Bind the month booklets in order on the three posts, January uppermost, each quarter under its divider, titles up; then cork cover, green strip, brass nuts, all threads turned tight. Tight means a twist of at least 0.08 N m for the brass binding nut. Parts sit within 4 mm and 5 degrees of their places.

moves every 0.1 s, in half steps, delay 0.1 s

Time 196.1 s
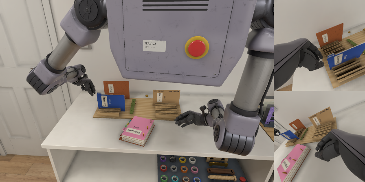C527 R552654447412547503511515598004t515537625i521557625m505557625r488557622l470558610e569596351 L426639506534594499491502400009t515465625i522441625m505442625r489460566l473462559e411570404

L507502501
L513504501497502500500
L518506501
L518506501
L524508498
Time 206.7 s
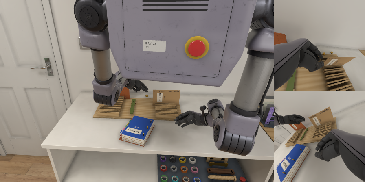C527 R552654447412547503511515598004t515537625i521557625m505557625r488557622l470558610e569596351 L513639516578561491496489401009t515465624i522441626m505441625r489460566l473462559e466592415

L516506512516508504500
L516508504509504502500
L511506500
hold
hold
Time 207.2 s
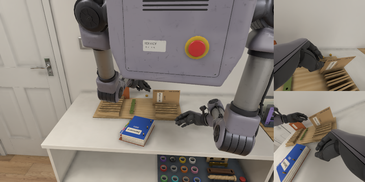C527 R552654447412547503511515598004t515537625i521557625m505557625r488557622l470558610e569596351 L517640519576564493491500400009t515465624i522441626m505441625r489460566l473462559e469591419

hold
L511502500
L523506499501500499500
L532508497
L534508496
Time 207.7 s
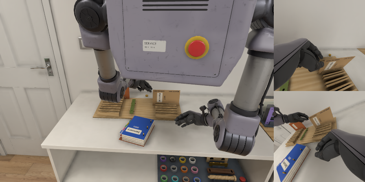C527 R552654447412547503511515598004t515537625i521557625m505557625r488557622l470558610e569596351 L521642519577564493491500400009t515465624i522441626m505441625r489460566l473462559e472591419

L528506496
L521504498
L510504498
hold
hold
